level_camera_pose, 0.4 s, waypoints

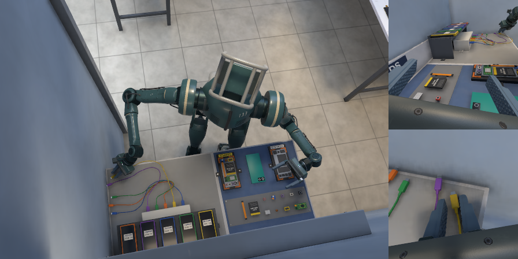R -350 1635 307, -60 67 -43, -59 0 81, 21. L 523 1515 276, -90 7 -44, -39 35 85, 110. Base. Camera 2515, 5 94 33, 100 -5 0
R413909327440567457441500581021 L631879319410507456461535585110 B500500500

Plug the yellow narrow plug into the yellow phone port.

R410913325440567457441500581021
